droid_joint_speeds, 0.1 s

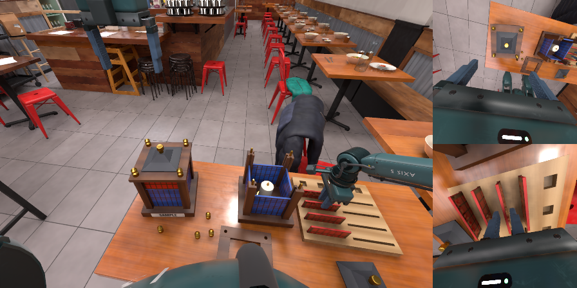R joints 84 43 -119 78 -87 57 125, 503 -299 74, -1 -1 -100, 100 1 -1, 22. L joints 138 40 -120 81 124 -100 34, 476 263 510, 0 0 -100, 0 -100 0, 110. Torso joints 463. Base. Camera 112 14 638, 74 13 -66, 17 -99 0

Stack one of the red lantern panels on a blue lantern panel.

[-0.14, -0.12, -0.06, -0.20, 0.04, -0.16, -0.06, 0.80, -0.02, 0.01, -0.01, 0.03, -0.01, 0.03, 0.01, 0.00, 0.013, 0.000, 0.000, 0.00]
